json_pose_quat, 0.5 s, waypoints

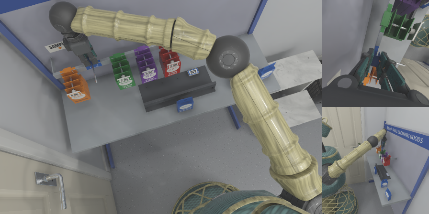R 844 212 289, 0 0 -100, -99 14 0, 19. Camera 257 143 1115, 33 -10 -94, -43 -90 -5
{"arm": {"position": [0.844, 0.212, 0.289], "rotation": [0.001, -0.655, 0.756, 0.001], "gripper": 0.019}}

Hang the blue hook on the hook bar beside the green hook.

{"arm": {"position": [0.847, 0.211, 0.279], "rotation": [0.003, -0.655, 0.756, -0.002], "gripper": 0.015}}
